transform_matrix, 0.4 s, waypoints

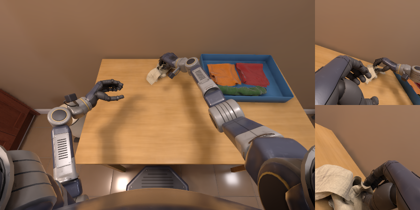R 731 -31 900, 34 29 -89, 68 58 45, 2, tips 16 41 122, 21 58 125, 4 59 124, -13 56 121, -27 58 109. L 454 161 1030, 21 -91 -37, -98 -18 -10, 40, tips 15 -19 124, 21 -75 126, 4 -74 125, -13 -74 122, -28 -77 109. Base. Head 0 60. Camera 100 1 1521, 50 0 -87, 0 -100 0
right matrix: -0.652 0.676 0.344 0.731 0.759 0.582 0.294 -0.031 -0.002 0.453 -0.892 0.900; gripper: 0.002; thumb: 0.016 0.041 0.122; index: 0.021 0.058 0.125; middle: 0.004 0.059 0.124; ring: -0.013 0.056 0.121; little: -0.027 0.058 0.109
left matrix: -0.025 -0.978 0.207 0.454 -0.382 -0.182 -0.906 0.161 0.924 -0.102 -0.369 1.030; gripper: 0.040; thumb: 0.015 -0.019 0.124; index: 0.021 -0.075 0.126; middle: 0.004 -0.074 0.125; ring: -0.013 -0.074 0.122; little: -0.028 -0.077 0.109
base: 0.000 0.000 0.000
head: 0.000 1.045

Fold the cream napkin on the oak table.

right matrix: -0.651 0.676 0.345 0.730 0.759 0.582 0.293 -0.032 -0.002 0.452 -0.892 0.900; gripper: 0.008; thumb: 0.016 0.036 0.123; index: 0.021 0.059 0.125; middle: 0.004 0.058 0.124; ring: -0.013 0.054 0.122; little: -0.027 0.057 0.109
